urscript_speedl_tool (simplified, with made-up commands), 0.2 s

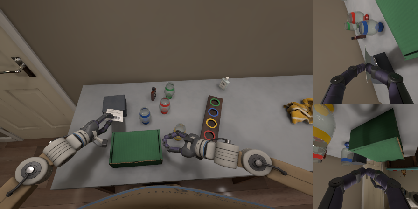R 40 573 237, -73 53 43, -51 -1 -86, 0, tips 0 -7 146, 0 7 146. L -203 563 328, 40 48 78, -27 88 -40, 0, tips 0 6 145, 0 -6 146. Base. Head -4 54. Camera 1586, 0 81 59, 100 0 0

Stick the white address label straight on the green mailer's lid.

right: speedl(in_tool([-0.089, 0.005, 0.072, -0.50, 0.23, -0.39]), a=5)
right: rq_move(255)
right: set_thumb([0.000, 0.000, 0.000])
right: set_index([0.000, 0.000, 0.000])
left: speedl(in_tool([0.202, 0.027, -0.096, 0.22, -0.05, 0.15]), a=5)
left: rq_move(255)
left: set_thumb([0.000, 0.000, 0.000])
left: set_index([0.000, 0.000, 0.000])
set_base([0.000, 0.000, 0.00])
set_head([0.00, 0.00])
